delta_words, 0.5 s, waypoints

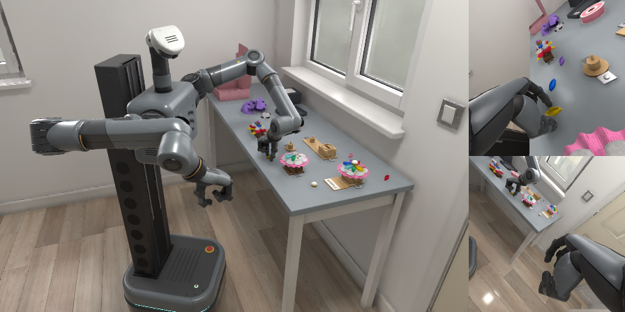R -60 554 721, -1 100 0, 86 1 51, 8, tips 17 29 108, 25 63 109, 6 44 75, -13 40 67. L 145 741 1303, 0 100 -1, 46 0 -89, 14, tips 17 -25 123, 25 -68 125, 6 -43 74, -13 -40 67. Base. Camera 757, -1 49 87, 100 1 0

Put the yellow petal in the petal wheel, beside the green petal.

R right 0 open 1t500500500i500500500m500500500r500500499 L left 2 up 1 away 3 cw 1 close 12t500491500i500508500m500500500r500500500 B500500500
